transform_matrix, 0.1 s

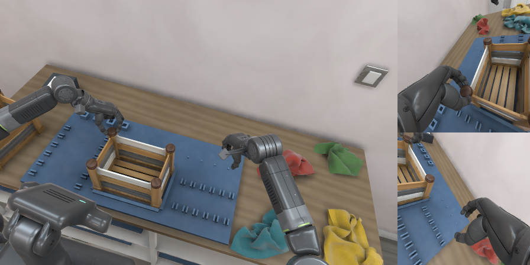R 510 -303 265, 0 0 -100, 87 49 0, 48, tips 15 15 124, 23 78 126, 6 78 125, -10 40 66, -22 39 60. L 540 141 197, -17 -18 -97, -70 71 -1, 27, tips 15 -25 124, 24 -66 125, 6 -68 126, -10 -43 56, -22 -42 51. Base. Camera -29 -242 1003, 64 7 -77, 24 -96 11
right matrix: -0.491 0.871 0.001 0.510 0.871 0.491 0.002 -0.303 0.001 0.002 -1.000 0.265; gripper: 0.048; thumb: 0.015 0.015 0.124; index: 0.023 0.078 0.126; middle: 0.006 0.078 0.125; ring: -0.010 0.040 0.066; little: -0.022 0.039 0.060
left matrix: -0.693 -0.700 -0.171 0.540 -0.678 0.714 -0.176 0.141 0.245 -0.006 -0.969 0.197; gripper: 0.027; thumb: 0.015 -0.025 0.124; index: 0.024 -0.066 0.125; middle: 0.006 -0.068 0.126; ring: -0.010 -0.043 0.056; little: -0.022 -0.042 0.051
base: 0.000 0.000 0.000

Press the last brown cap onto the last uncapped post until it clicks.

right matrix: -0.491 0.871 0.001 0.510 0.871 0.491 0.003 -0.303 0.002 0.002 -1.000 0.264; gripper: 0.049; little: -0.021 0.039 0.060
left matrix: -0.693 -0.700 -0.171 0.540 -0.678 0.714 -0.177 0.140 0.246 -0.007 -0.969 0.192; gripper: 0.011; thumb: 0.019 -0.066 0.105; index: 0.021 -0.045 0.117; middle: 0.005 -0.046 0.116; ring: -0.010 -0.042 0.057; little: -0.021 -0.041 0.052
